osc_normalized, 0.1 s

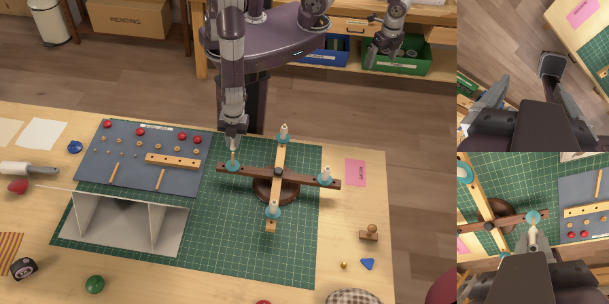R 349 -281 229, -1 0 -100, -58 -81 0, 21. L 285 345 313, 0 0 -100, 0 -100 0, 94. Base. Camera 1168 -665 1311, -57 25 -78, 42 91 -1

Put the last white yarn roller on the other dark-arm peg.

[-0.006, 0.004, -0.018, 0.000, 0.000, 0.000, 0.99, 0.000, 0.000, 0.000, 0.000, 0.000, 0.000, -1.00, 0.000, 0.000, 0.000]
